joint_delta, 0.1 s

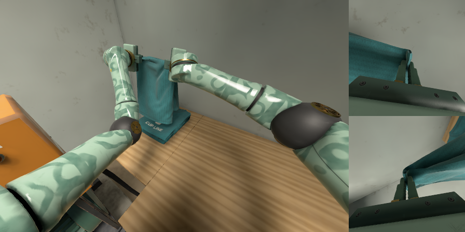R joints 100 -7 -78 63 35 -57 2, 692 163 450, 89 42 -17, -24 10 -97, 7. L joints 76 -5 31 71 16 -67 -106, 782 364 447, 98 6 -19, 19 -7 98, 8. Torso joints 319. Base. Head 14 38. Camera 161 20 587, 76 19 -62, 24 -97 0

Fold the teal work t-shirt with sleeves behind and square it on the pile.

R499503499497498510495499 L498500497494496514499499 B500500500
